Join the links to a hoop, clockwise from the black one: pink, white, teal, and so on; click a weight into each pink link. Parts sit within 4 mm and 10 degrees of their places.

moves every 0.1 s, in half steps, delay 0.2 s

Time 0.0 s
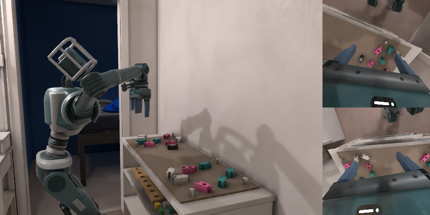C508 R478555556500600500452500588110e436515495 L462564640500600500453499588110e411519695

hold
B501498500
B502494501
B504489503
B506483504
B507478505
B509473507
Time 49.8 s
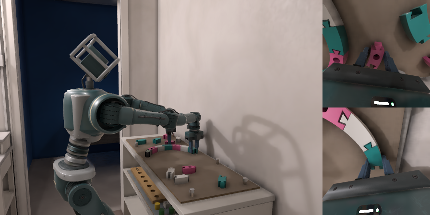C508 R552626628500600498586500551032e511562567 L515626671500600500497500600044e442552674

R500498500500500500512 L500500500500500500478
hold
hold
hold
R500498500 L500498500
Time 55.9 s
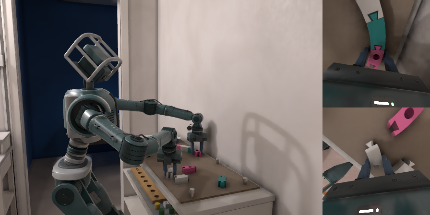C508 R512625539506597522597500476032e478568459 L554626619499600500597501524044e484556641

R500464500 L500470500
R500446502 L500452502
R502436502 L495444503
R507448514 L484454515498506500500e493464541
R516464530 L470470532498514500500
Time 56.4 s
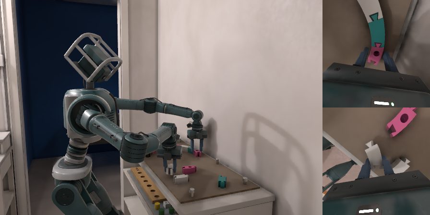C508 R512618539506597522597500476032e478565459 L554620619499600500597500524044e484553643

R529482554 L448486556500522500500
R541494571 L428498574500530500500
R549500583 L414502587500536502500
R551500590 L408500596500540502500e421486611
R553500592e548498593 L406500597500540500500
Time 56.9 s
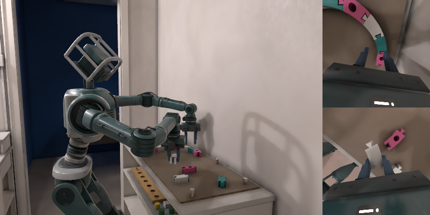C508 R518610550505597522597500476032e487564469 L544613630500600500600500509044e476547663

R553498592 L404502597500540500500
R554496594 L406500597500540502500
R553502592 L406504597502540502500
R554502594 L405502599502542502500
R553504592 L406504596500540502500
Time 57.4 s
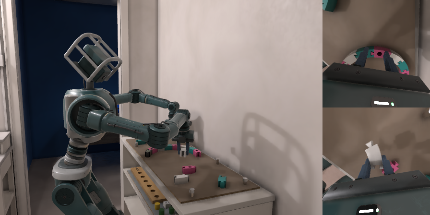C508 R532610574505598521597500476032e499563494 L519613656500600500596500472044e452544690

R549510583500502498500 L414508587500536500500
R541512571 L428514574500530500500
R530510548 L452510550502522502500
R520506529 L471506530502514502500
R511502513 L487502513
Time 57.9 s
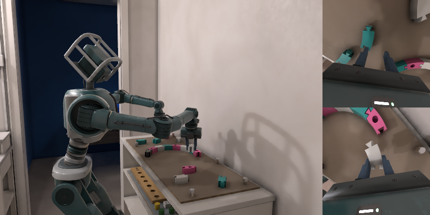C508 R545612597505598521597500475032e501561522 L496614680500600500581500442044e424547702

hold
hold
hold
hold
R513508499
R527518498
